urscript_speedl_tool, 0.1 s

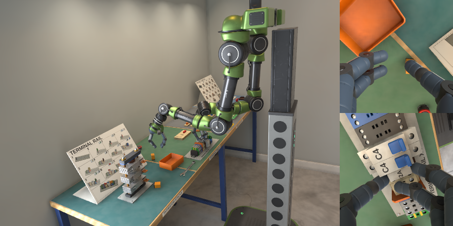R 134 704 1552, 6 100 -3, 67 -6 -74, 17, tips 0 -18 144, 12 28 147, -12 4 140. L -138 656 1410, -1 100 0, -98 0 -17, 23, tips 0 20 145, 12 -20 147, -12 -20 147. Base. Camera 779, -3 31 95, 99 10 0

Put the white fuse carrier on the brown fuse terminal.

speedl(in_tool([0.000, 0.013, -0.023, 0.00, 0.00, 0.00]), a=5) # right
rq_move(178) # right
set_thumb([0.000, -0.059, 0.006]) # right
set_index([0.000, 0.039, 0.002]) # right
set_middle([0.000, 0.093, 0.026]) # right
speedl(in_tool([0.000, 0.000, 0.000, 0.00, 0.00, 0.00]), a=5) # left
rq_move(208) # left
set_thumb([0.000, 0.000, 0.000]) # left
set_index([0.000, 0.000, 0.000]) # left
set_middle([0.000, 0.000, 0.000]) # left
set_base([0.000, 0.000, 0.00])
